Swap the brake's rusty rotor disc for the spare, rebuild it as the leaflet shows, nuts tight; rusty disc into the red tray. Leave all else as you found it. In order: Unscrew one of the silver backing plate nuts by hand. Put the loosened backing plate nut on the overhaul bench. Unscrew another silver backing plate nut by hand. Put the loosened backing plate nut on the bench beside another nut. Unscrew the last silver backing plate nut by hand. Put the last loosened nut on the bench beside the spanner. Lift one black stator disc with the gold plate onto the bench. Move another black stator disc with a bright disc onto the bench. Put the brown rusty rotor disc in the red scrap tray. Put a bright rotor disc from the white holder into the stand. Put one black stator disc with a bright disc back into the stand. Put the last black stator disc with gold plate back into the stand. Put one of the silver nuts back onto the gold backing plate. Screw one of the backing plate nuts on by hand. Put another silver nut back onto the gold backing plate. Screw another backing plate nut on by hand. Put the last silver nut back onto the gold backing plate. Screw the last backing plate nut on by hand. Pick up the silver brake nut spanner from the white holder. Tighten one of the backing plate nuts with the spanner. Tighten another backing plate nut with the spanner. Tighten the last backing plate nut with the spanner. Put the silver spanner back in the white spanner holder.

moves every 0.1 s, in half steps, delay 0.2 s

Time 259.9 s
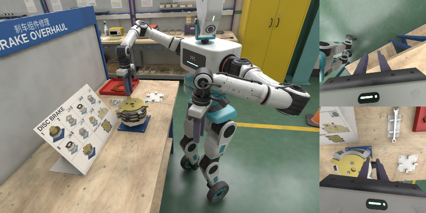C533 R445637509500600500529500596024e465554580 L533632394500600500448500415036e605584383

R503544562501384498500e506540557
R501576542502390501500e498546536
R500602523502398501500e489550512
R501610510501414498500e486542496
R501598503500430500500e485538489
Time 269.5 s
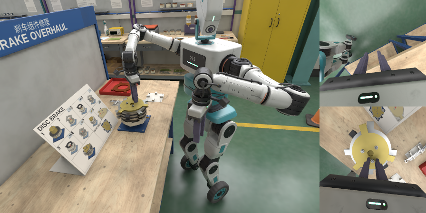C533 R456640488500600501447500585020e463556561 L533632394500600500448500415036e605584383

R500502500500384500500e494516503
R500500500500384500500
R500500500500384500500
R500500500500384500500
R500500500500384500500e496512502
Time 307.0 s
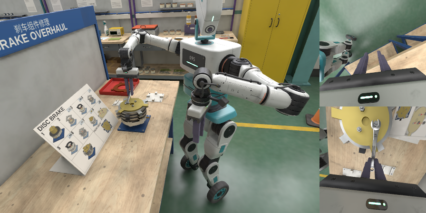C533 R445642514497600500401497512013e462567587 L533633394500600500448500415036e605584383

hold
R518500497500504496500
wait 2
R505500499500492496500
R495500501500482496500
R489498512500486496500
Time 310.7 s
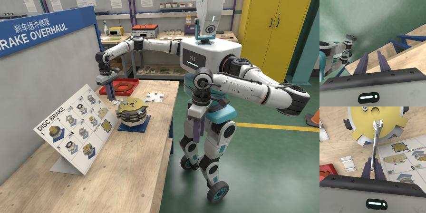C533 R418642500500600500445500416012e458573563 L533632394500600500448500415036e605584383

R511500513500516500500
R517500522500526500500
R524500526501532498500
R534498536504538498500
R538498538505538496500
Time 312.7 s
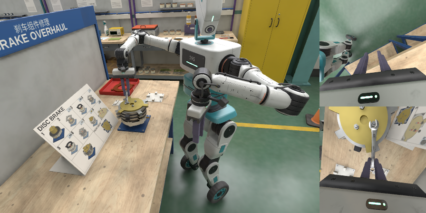C533 R439642513497600499400497497015e462568586 L533633394500600500448500415036e605584383

hold
R533498503502508492500
R538498502502514492500
hold
R536500502501506491500
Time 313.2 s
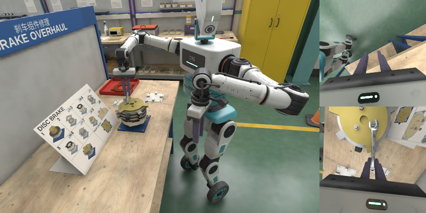C533 R440642513497600500400497502015e462568586 L532633394500600500448500415036e605584383

hold
hold
R522500501503490490500
R513500501503480490500
R499498502502476492500
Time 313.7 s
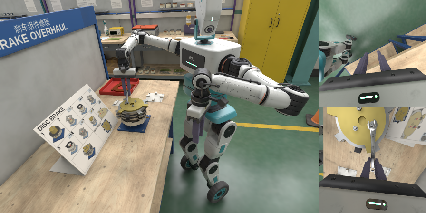C533 R440642514497600500400497500015e462568586 L532633394500600500448500415036e605584383

R488498505500478496500
R480492514499486497500
R481484521499492497500
R483474513500486500500
R482472499499472502500
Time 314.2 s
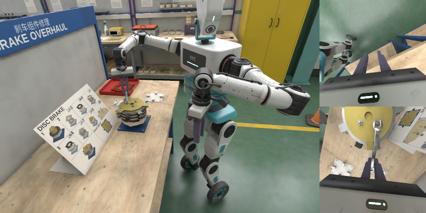C533 R437641516501600500401501484012e462569586 L533633394500600500448500415036e605584383

R476482481500448500500e496490475
R470496469500428500500
R468506463499424502500
R472512468499432502500
R482518480499456502500
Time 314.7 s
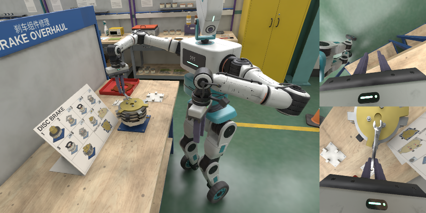C533 R431637512501600500418501443012e461568582 L533633394500600500448500415036e605584383

R493524492499480502500
R498518496500492500500
hold
R500500500
hold
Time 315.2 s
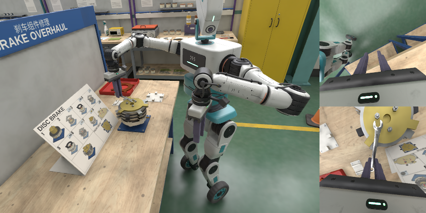C533 R427642508501600500437501422012e459571576 L533632394500600500448500415036e605584383

hold
hold
R503500499
R505502496500498500500
R507502495
R510502494
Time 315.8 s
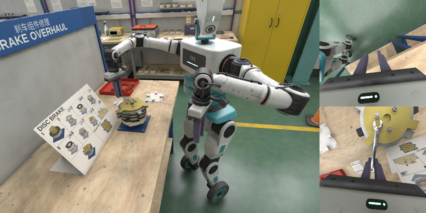C533 R427642508500600500437501422012e459571576 L533633394500600500448500415036e605584383

R510500494
R510500494
R511500497
R511500497
R509498496
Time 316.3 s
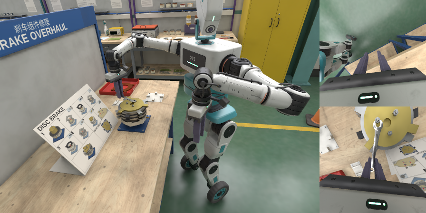C533 R430642507500600500438501422012e459571576 L533632394500600500448500415036e605584383

R507498495
R505500499
hold
hold
R503500499500500500500
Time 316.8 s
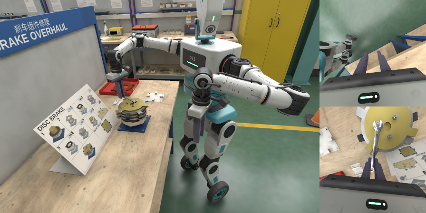C533 R432642506500600500438500422012e459571576 L533632394500600500448500415036e605584383

R508500507500508500500
R514500512500516500500
R521500519500526500500
R527498525500534500500
R530498524501536498500e508490530
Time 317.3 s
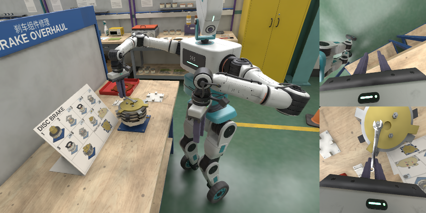C533 R433642508500600500431500428012e459571578 L533632394500600500448500415036e605584383

R534498525501538498500
R536500521499538497500
R537500519499538497500
R539500516499538497500
R540498514501538498500
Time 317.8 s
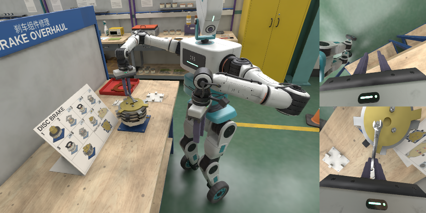C533 R442642515499600500411499455012e462569586 L533632394500600500448500415036e605584383

R544498512501540498500
R543500509499540497500
R543500506499538497500
R543500502499538497500e505488503
R547500499499540497500
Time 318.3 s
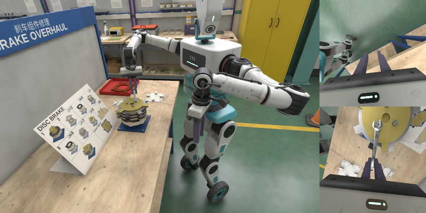C533 R453642518499600500400499493012e464568592 L533633394500600500448500415036e605584383

R546500497499540497500
R546498492500540496500
R545498489500540496500
R545498487499540497500
R544498484499540497500
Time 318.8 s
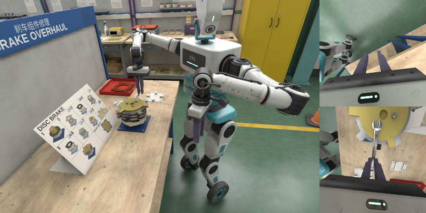C533 R462642517499600501403499524013e464566592 L533632394500600500448500415036e605584383

R544498479499542497500
R545498475499542497500
R542498471498542496500
R540498470498542496500e498482471
R537500468497540498500
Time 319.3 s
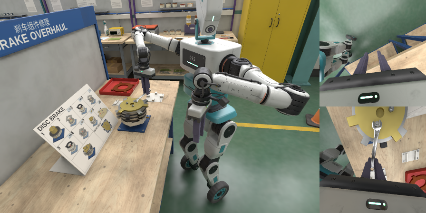C533 R473642513499600501420499560013e463563586 L533632394500600500448500415036e605584383

R534500465498540499500
R535500460497542498500
R531500458497542498500
R531500455497542498500
R527500453495542497500
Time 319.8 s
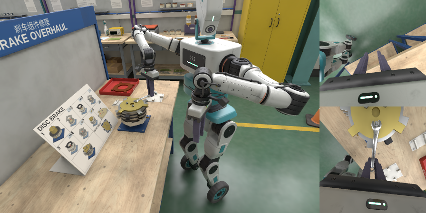C533 R479642507499600502442498582013e463559578 L533632394500600500448500415036e605584383

R525500450495542497500
R521498448495542497500
R518498446495542497500
R515500442494542499500e507486456
R511498442494542499500
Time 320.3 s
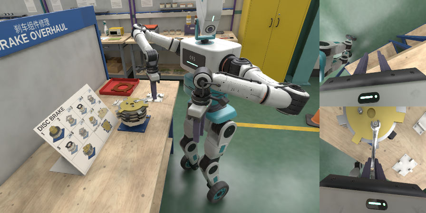C533 R484642498500600502474498597014e463556566 L533632394500600500448500415036e605584383

R507498440494542499500
R502500437493544500500
R499498434493544500500
R493498436493542500500
R489498436490542501500
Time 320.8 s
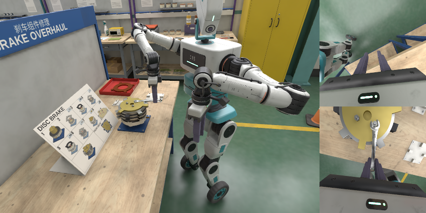C533 R486642488500600504510496599014e465554555 L533632395500600500448500415036e605584383

R486496436490542501500
R481498438492542502500
R479496441492538502500
R477498445491534504500
R477498452491526504500
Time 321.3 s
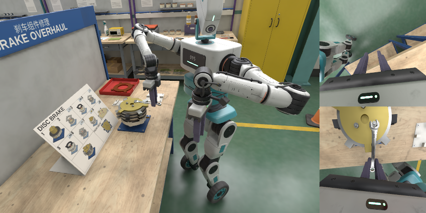C533 R484642478502600504543496590015e467554546 L533632395500600500448500415036e605584383

R479496460491518504500
R482496467491512504500
hold
hold
R481496466491512504500
